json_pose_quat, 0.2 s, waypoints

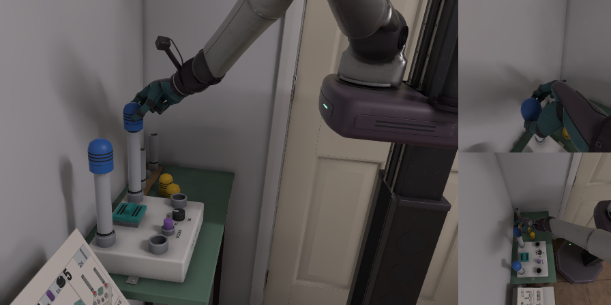R 598 -1 305, 64 27 -72, 39 -92 0, 41, tips 15 18 124, 24 74 125, 6 74 125, -10 42 56, -22 41 51. Base. Camera 295 868 584, 7 -92 -38, -99 -10 8
{"arm": {"position": [0.598, -0.001, 0.305], "rotation": [0.072, -0.910, -0.183, -0.365], "gripper": 0.041, "thumb": [0.015, 0.018, 0.124], "index": [0.024, 0.074, 0.125], "middle": [0.006, 0.074, 0.125], "ring": [-0.010, 0.042, 0.056], "little": [-0.022, 0.041, 0.051]}, "base": [0.000, 0.000, 0.000]}

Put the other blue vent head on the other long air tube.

{"arm": {"position": [0.598, -0.001, 0.294], "gripper": 0.026, "thumb": [0.017, 0.044, 0.118], "index": [0.023, 0.061, 0.122], "middle": [0.005, 0.061, 0.121], "ring": [-0.010, 0.043, 0.056], "little": [-0.021, 0.040, 0.052]}}
